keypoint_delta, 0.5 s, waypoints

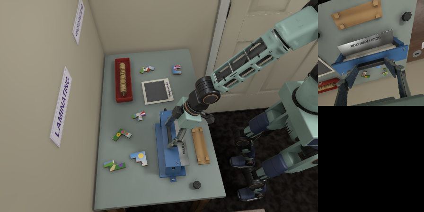R 27 791 423, -39 92 -4, 8 -1 -100, 89. Base. Camera 925, -2 82 58, 100 2 0

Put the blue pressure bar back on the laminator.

R500509500502500489499498510 B500500500
